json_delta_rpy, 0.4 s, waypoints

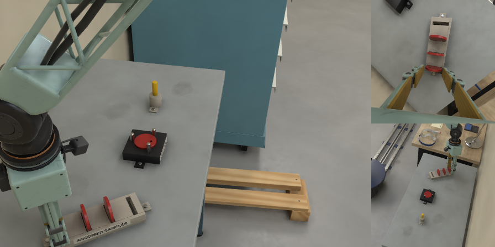R 977 -173 57, 11 -15 -98, -57 80 -19, 65. Camera 646 270 700, 12 -78 -62, -99 -17 1

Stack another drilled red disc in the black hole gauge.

{"arm": {"position": {"x": 0.0, "y": 0.0, "z": 1.0}, "grip": 0.30}}
